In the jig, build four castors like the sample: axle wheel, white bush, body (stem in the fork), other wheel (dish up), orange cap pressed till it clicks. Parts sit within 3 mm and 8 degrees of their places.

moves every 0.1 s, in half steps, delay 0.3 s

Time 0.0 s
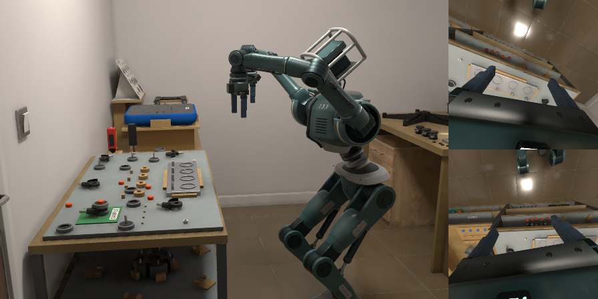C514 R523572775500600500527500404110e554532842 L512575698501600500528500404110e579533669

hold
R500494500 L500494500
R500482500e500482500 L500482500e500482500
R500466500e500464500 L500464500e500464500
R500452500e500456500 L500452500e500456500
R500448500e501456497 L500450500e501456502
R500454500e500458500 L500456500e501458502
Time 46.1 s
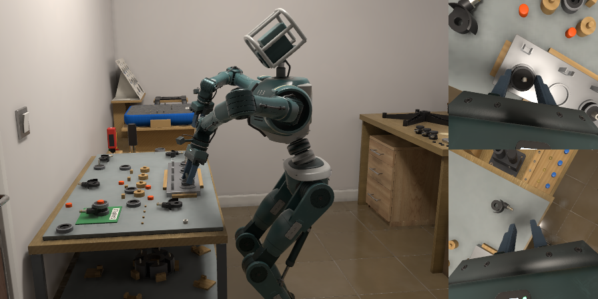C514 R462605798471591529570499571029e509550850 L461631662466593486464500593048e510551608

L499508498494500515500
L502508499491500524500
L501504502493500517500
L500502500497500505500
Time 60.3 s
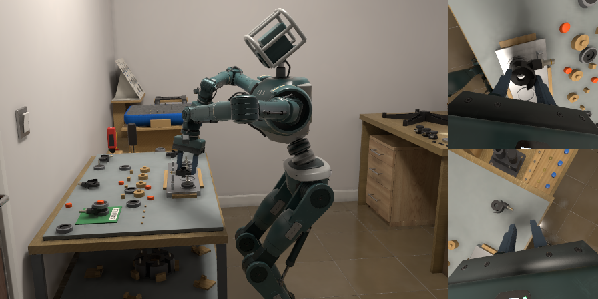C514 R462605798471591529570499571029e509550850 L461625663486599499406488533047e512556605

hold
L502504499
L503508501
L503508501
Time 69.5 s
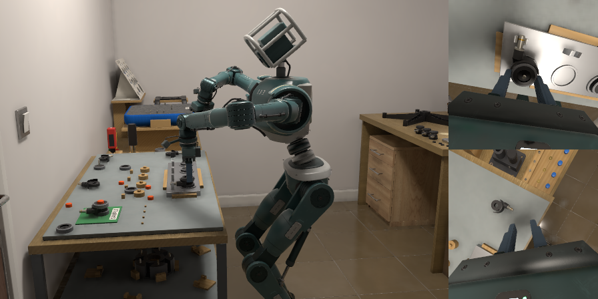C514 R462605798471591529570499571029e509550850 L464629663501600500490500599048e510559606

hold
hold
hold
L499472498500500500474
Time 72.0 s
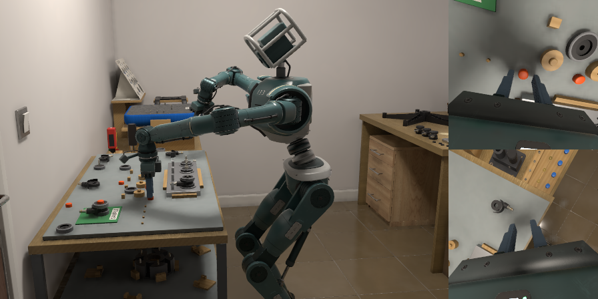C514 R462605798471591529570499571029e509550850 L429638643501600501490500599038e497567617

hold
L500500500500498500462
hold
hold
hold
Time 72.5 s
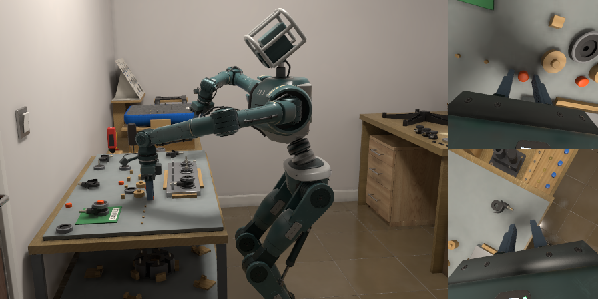C514 R462605798471591529570499571029e509550850 L429639643501600500490500599038e497567617

hold
hold
hold
hold
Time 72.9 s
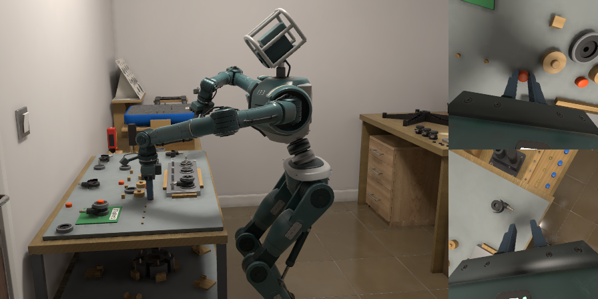C514 R462605798471591529570499571029e509550850 L429639643501600500489500599021e497567617

L500476500
L503450501
L513432506
L527426516
L545434527e525460479
L562450538
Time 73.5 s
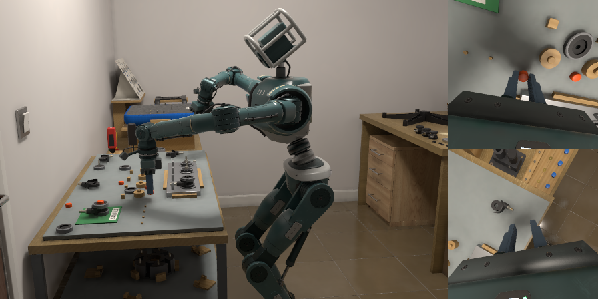C514 R462605798471591529570499571029e509550850 L431630644501600500489500599021e499563616

L572464543
L575474546
L577492548
L575510546499502498500
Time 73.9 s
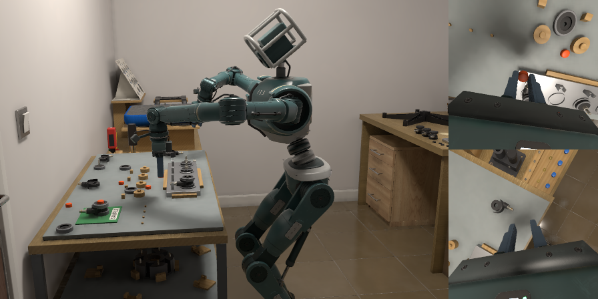C514 R462605798471591529570499571029e509550850 L443618651501600500489500599021e505556610

L562524538
L546530529
L527522516502500499500
hold
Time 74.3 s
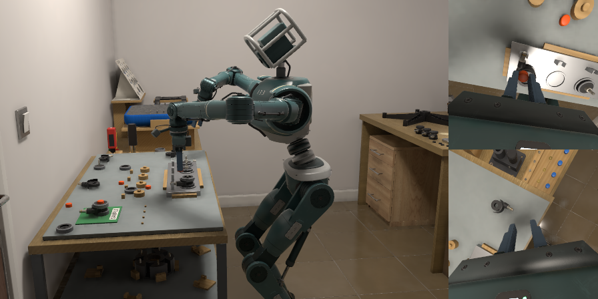C514 R462605798471591529570499571029e509550850 L459619661501600499490501599021e509556607

hold
hold
L497504499
L497508499
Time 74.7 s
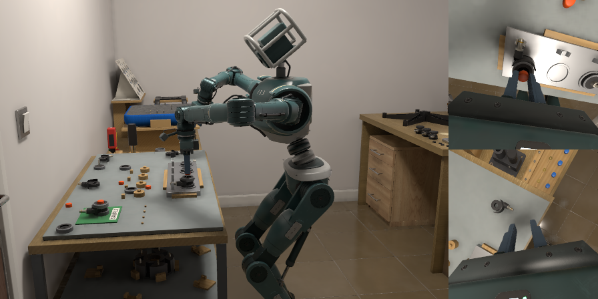C514 R462605798471591529570499571029e509550850 L462622663501600500490500599021e510557606

L500510500
L500512500
L500512500
L500510500
L500506500
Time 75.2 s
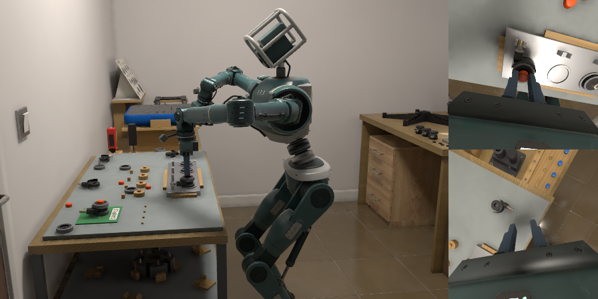C514 R462605798471591529570499571029e509550850 L462624663501600500490500599021e509558606

hold
hold
L500502500500500500510
hold
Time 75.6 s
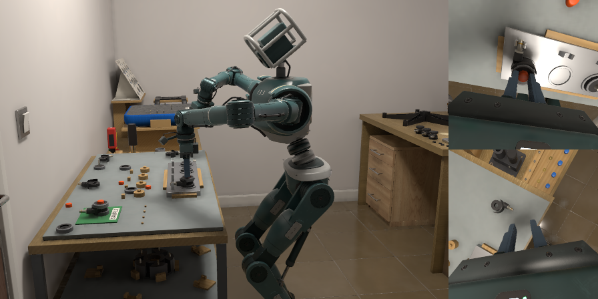C514 R462605798471591529570499571029e509550850 L462626663501600500490500599021e509559607

hold
hold
L500492500
L498482501e501486502
L497482510
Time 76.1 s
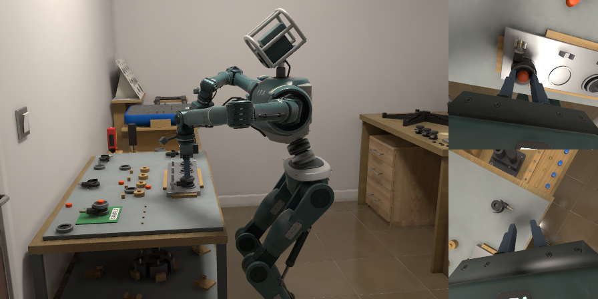C514 R462605798471591529570499571029e509550850 L462626663501600500490500599031e509559606

L495492529
L496502533
L499510517
L499510504
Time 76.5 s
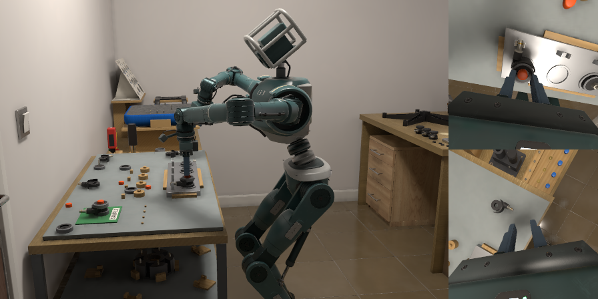C514 R462605798471591529570499571029e509550850 L461623664501600500490500599031e508556608

L500506500
hold
hold
L500512500
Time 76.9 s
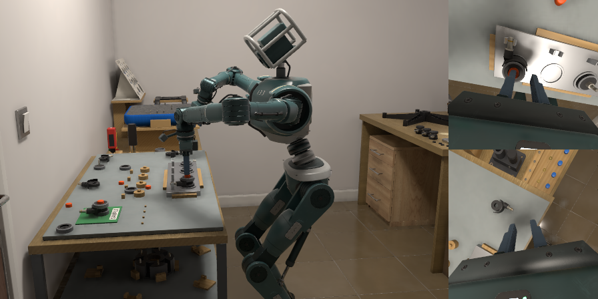C514 R462605798471591529570499571029e509550850 L461624668501600500490500599031e506557610

L500520500
L499528498
L499536498501500497500
L499536498
L499532498
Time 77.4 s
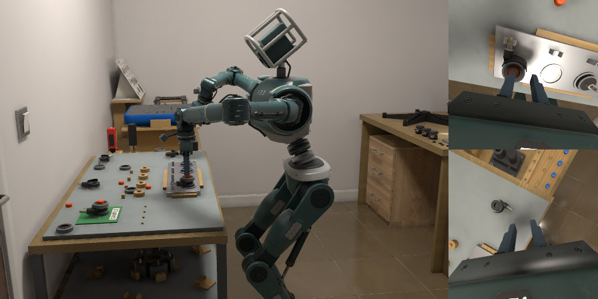C514 R463605798471591529570499571029e509550850 L461625668501600499490501599031e506557610

L499518498
L499504498
L499502498
hold
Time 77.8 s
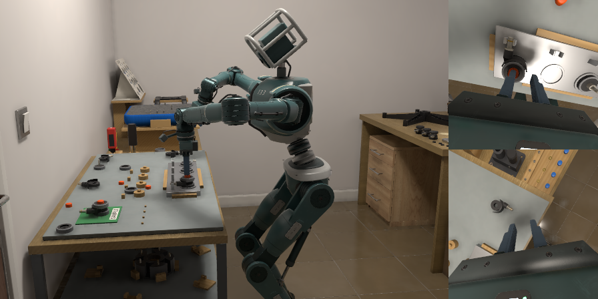C514 R463605798471591529570499571029e509550850 L461625668501600498490502599031e505557610

hold
hold
R480504498494522496535 L503480495
R461512496489542491500e464482474 L509456484500500500500
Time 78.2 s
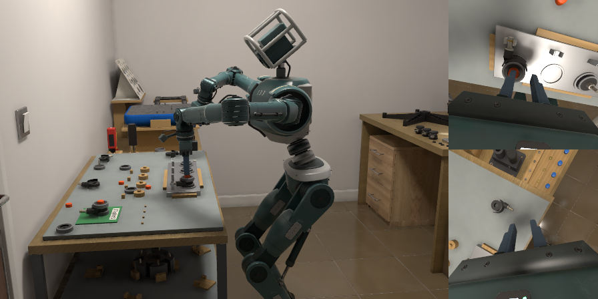C514 R462605798471591529570499571029e509550850 L461624668502600499490501599031e505557610

R450526496483552489500e458486470 L524452464
R447540495482554489500e459498474 L540458444
R447546495480556492500 L548464435
R447544495481558494500 L550466435
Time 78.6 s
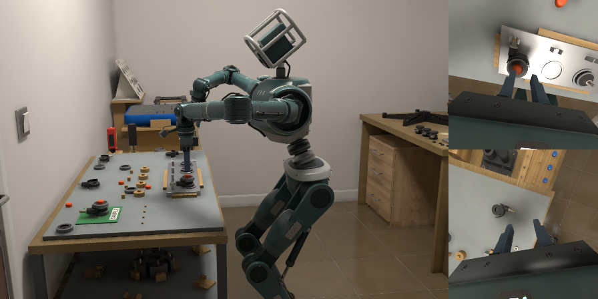C514 R455608798484595528586500551051e503548845 L464617664502600499490501599031e510555606

R450542496480556496500 L550466435
R448544497479556501500 L548468435
R446546495480556503500 L541474446
R445548493480554503500 L532480457
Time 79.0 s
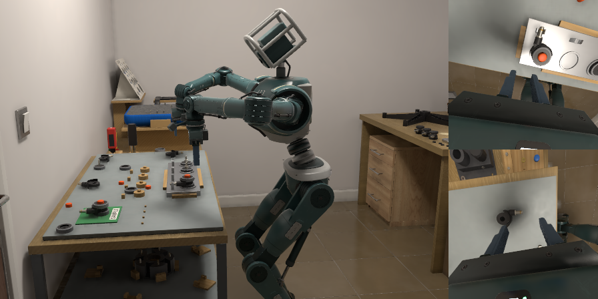C514 R444618797500598517600499509064e495550840 L474609649501600500490500599031e527555597

R452548495482546504500 L518490477
R463542498487536505500
R478526499493520504500 L500500500
hold
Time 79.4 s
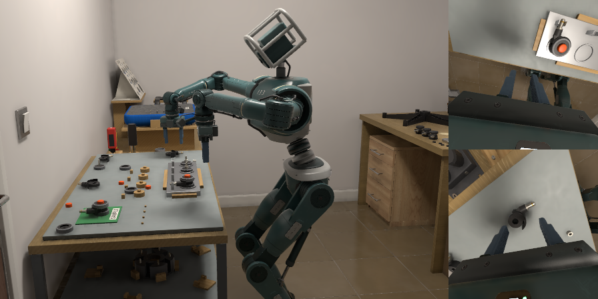C514 R433628796502600503595499470064e490556837 L481605640501600500490500599031e538558593

L500500500
hold
R500504500e499494498 L500500500502500499500
R503522501
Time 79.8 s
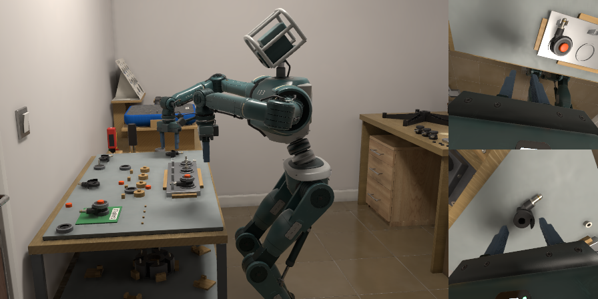C514 R430631796500600500592500461064e489558837 L481605640502600500490500599031e538558593

R504540501502498499500
R503538501
R500526500
R502514499
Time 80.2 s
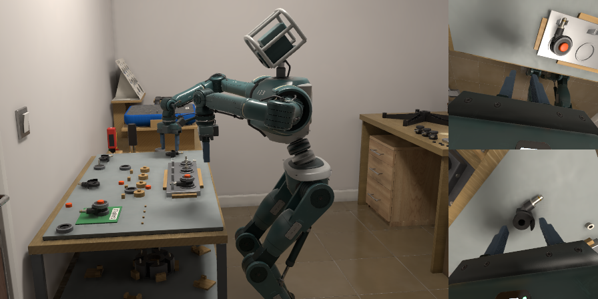C514 R430636796500600501592500462064e489558836 L481605640502600501490500599031e538558593

hold
hold
hold
R498498501498500501460
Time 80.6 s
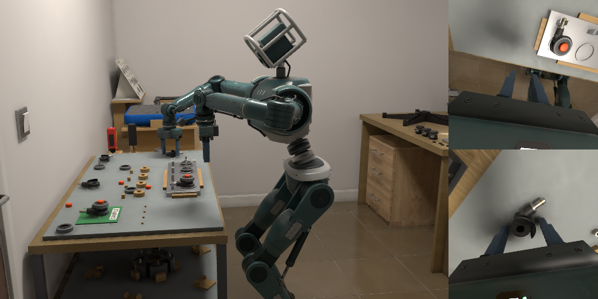C514 R431640796500600501593500462064e488560836 L481605640502600501490500599031e538558593

R498500501500500500460
R500500500500500500460
R502500499500500500460
R500500500500500500490
R500500500500500500490
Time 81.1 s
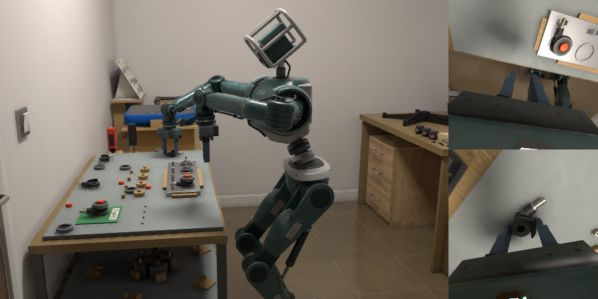C514 R430639796500600500593500462047e488560836 L481605640502600501490500599031e538558593

R500500500500500500490
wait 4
R505482490499480498500
R510464480499460498500
R515460470501446497500 L500500500
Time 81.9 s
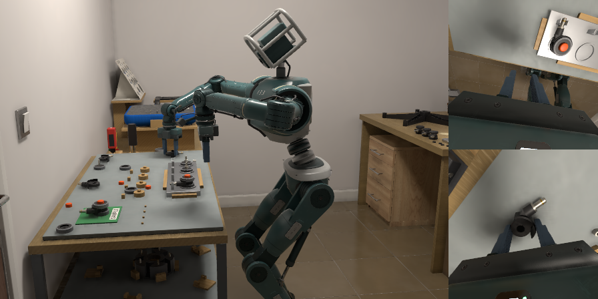C514 R431639796500600500593500462047e488560836 L481605640502600501490500599031e538558593

R519470462501436497500
R517476458501432497500
R517476458501432497500e488482483
R516478461501434497500
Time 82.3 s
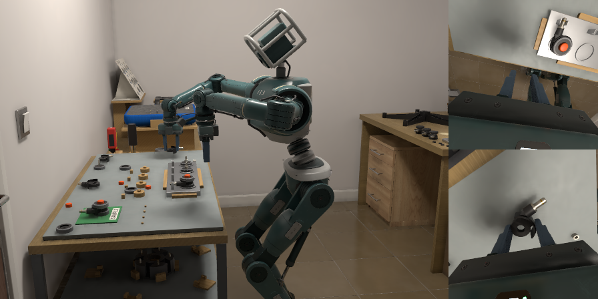C514 R433632790502600501600498500047e488557835 L481605640502600501490500599031e538558593

R515480463501434497500
R515480463501432497500
R515480463502432499500
R515480463504432499500
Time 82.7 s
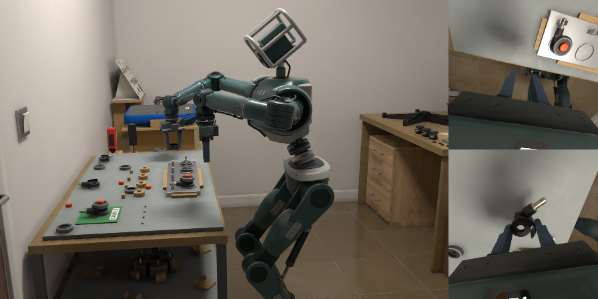C514 R437627781503600503587496549047e485554832 L481605640502600501490500599031e538558593

R513480464504432499500
R513482464502432499500
R513482464503434501500e493484485
R515482463503432501500e492482482
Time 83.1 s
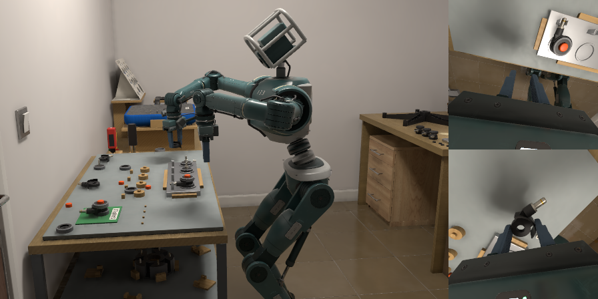C514 R440623773502600506551494586047e482553828 L481605640502600501490500599031e538558593

R515482463503432501500
R514482461503432501500
R514484459501434502500
R516488459501434502500
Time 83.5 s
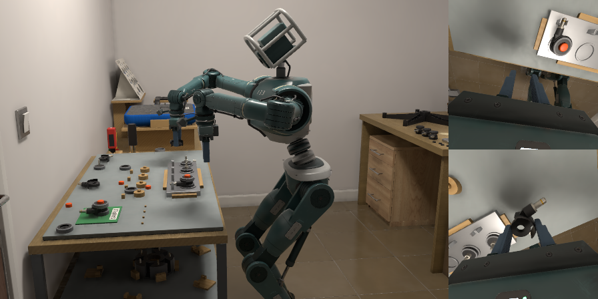C514 R443619765497600508501492600047e480550824 L481605640502600501490500599031e538558593

R517494458503432501500
R518500454501432502500
R517506452501434502500e488496477
R519510451501434504500
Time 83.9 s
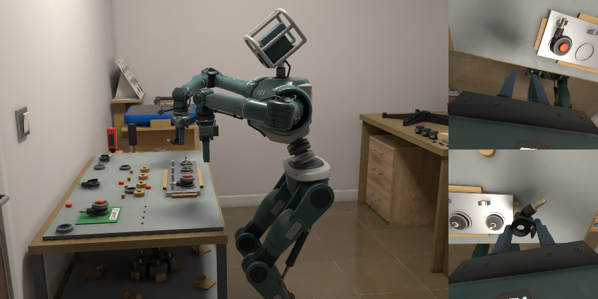C514 R446616755492599507452491587047e478549820 L481605640502600501490500599031e538558593

R521514451499434504500
R520524453499438503500
R516534461499450503500
R509542478500470500500
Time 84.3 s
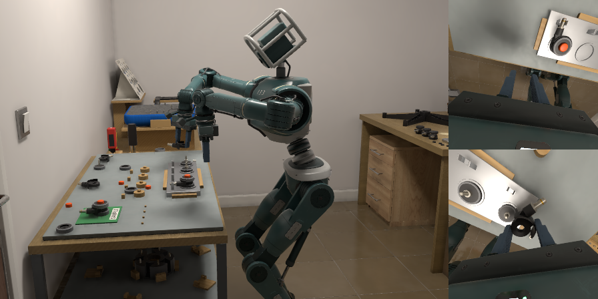C514 R450618744488599502416489553047e475549814 L481605640502600501490500599031e538558593

R503544495500490500500
R500528500
R500510500
hold
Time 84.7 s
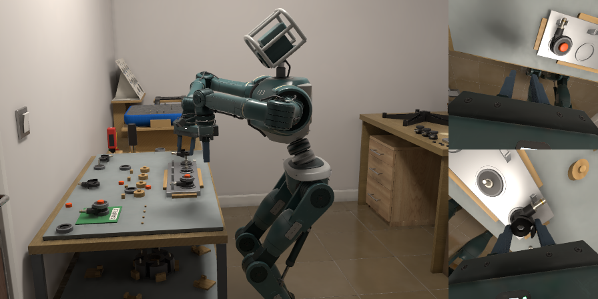C514 R452627739487599499405488530047e473554811 L481605640502600501490500599031e538558593

hold
R500504500
R500508500
R500508500
R500504500
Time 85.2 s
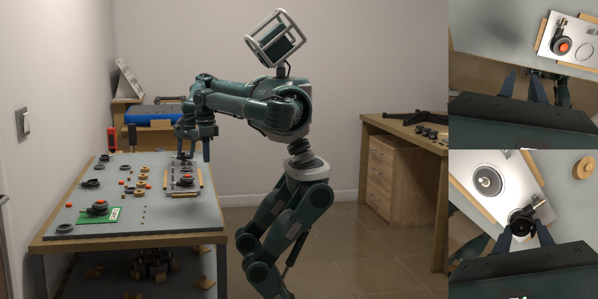C514 R452628739487599499406488531047e473555811 L481605640502600501490500599031e538558593

R496502499
R494502500502500499500
R497504499502500493500
R500506500501500485500
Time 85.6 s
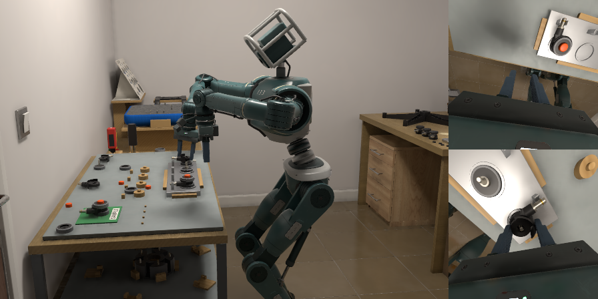C514 R452630739487599499406488531047e472556811 L481605640502600501490500599031e538558593

R501512502502500482500
R502516499503500484500
R502510499501500491500
hold
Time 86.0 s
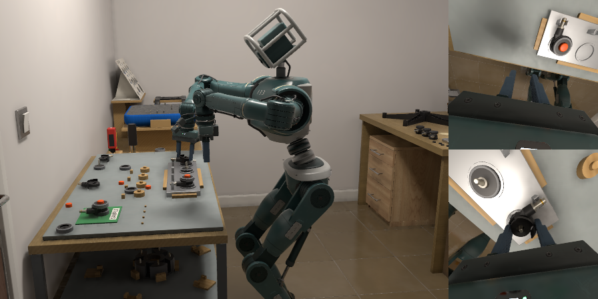C514 R452631739494600500405495531047e472558809 L481605640502600501490500599031e538558593

hold
hold
R500500500499500498516
hold
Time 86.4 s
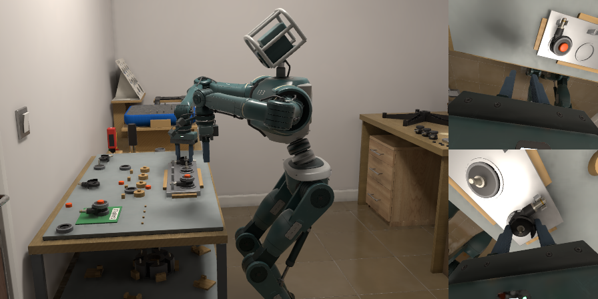C514 R452633739500600501405500531047e471559808 L481605640502600501490500599031e538558593

R500500500500500500500
hold
hold
hold
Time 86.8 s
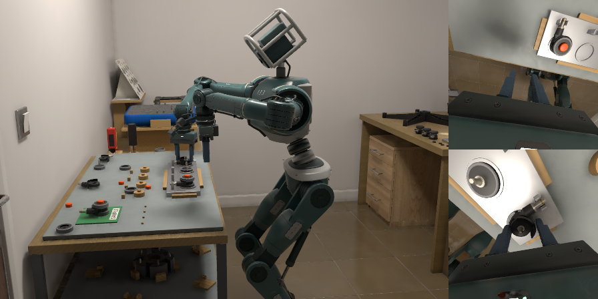C514 R452633739501600500405501531061e471559808 L481605640502600501490500599031e538558593

R500474500500500500503e503480503
R496446499500502500500e506468504
R473434501494512502500e508472510
R448440503491524503500e509478514
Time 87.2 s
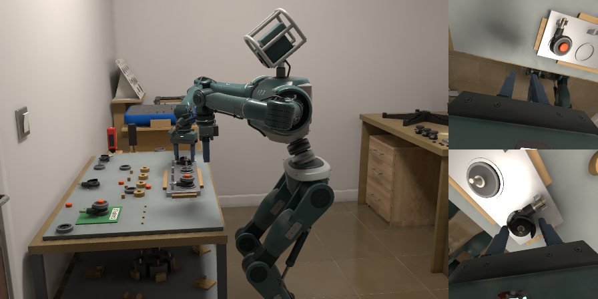C514 R452631739501600500405501531066e471557808 L481605640502600501490500599031e538558593

R423460505485536507500
R407484506482544510500
R401506506483548512500
R400518504484550514500
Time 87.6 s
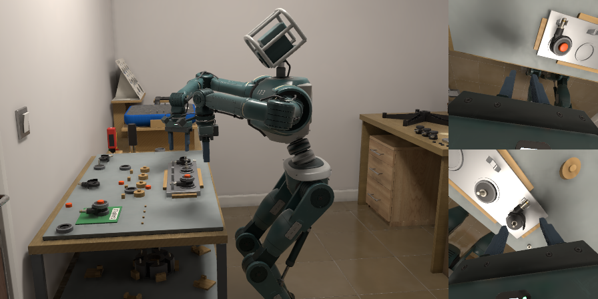C514 R442619740497600494411500546066e473553811 L481605640502600501490500599031e538558593

R400524504483552518500
R398524505484554520500
R396526506486554522500
R396526506489552523500e485514461
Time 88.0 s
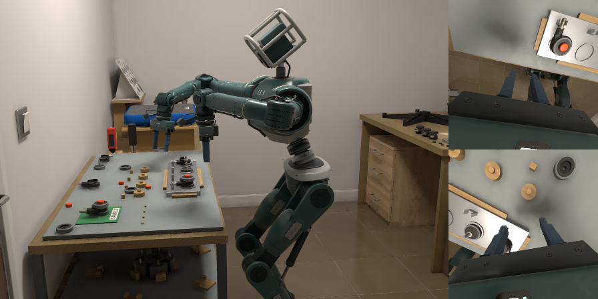C514 R420621741482597485435500576066e472557810 L481605640502600501490500599031e538558593

R400528504493550522500
R404530503494546521500
R418536502496538518500
R437534502498528513500
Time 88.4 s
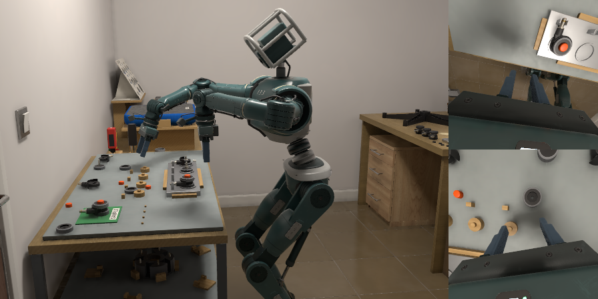C514 R397627743462592488470499595066e469561802 L481605640502600501490500599031e538558593

R465520501499514509500
R489508499499504504500
hold
hold
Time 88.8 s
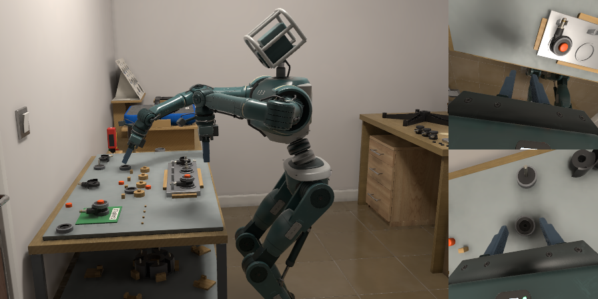C514 R384633744451587496490499600066e467567792 L481605640502600501490500599031e538558593

hold
hold
R500516500
R500530500502500499500
R500530500
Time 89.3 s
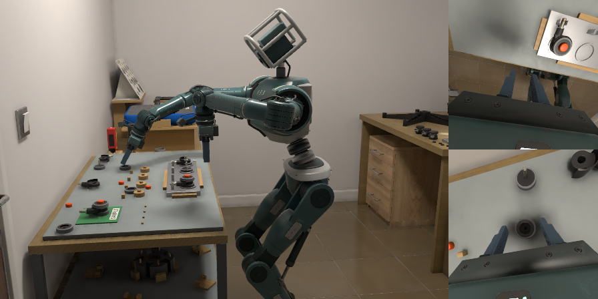C514 R384633744451587496491499600066e467567792 L481605640502600501490500599031e538558593

R498520501
hold
hold
hold
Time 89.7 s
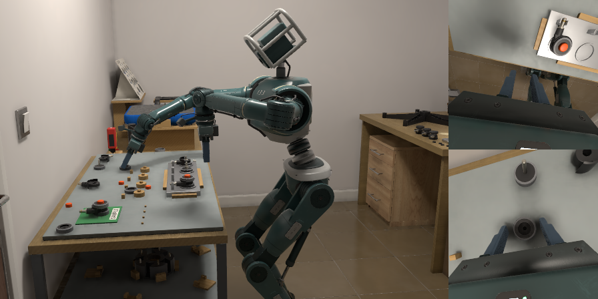C514 R384638744451587497491499600066e467570791 L481605640502600501490500599031e538558593

R500500500500500500460
R500500500500500500460
R500500500500500500460
R502500499500500500460
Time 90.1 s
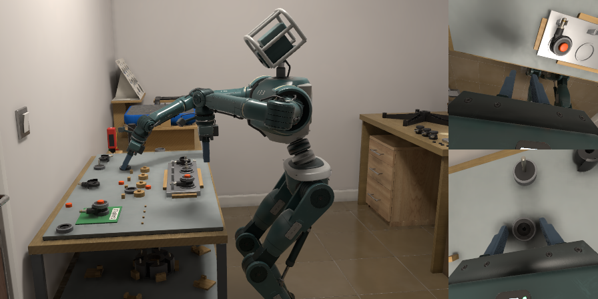C514 R384639744451587497491499600065e467570791 L481605640502600501490500599031e538558593

R502500499500500500490
R500500500500500500490
R500500500500500500490
R500500500
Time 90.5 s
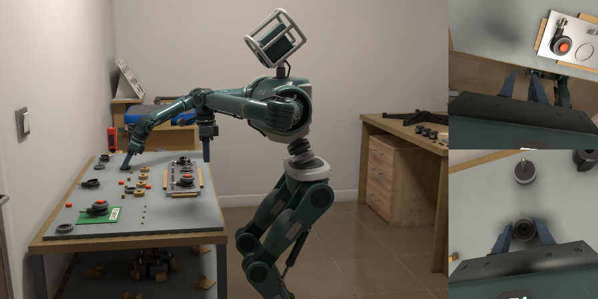C514 R384639744451587497490499600048e467570791 L481605640502600501490500599031e538558593

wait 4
R502474499
R510448499
R537442498
R568452496
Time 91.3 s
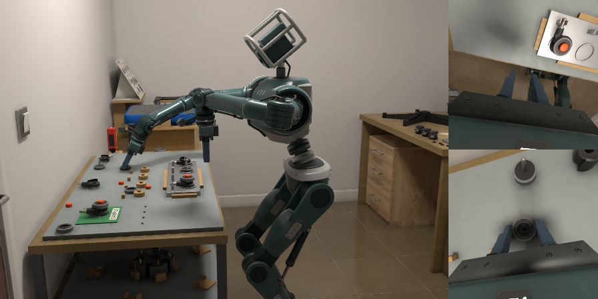C514 R384637744451587497490498600048e467569791 L481605640502600501490500599031e538558593

R587460496
R594468496
R595476495e516464541
R595478493e515466533
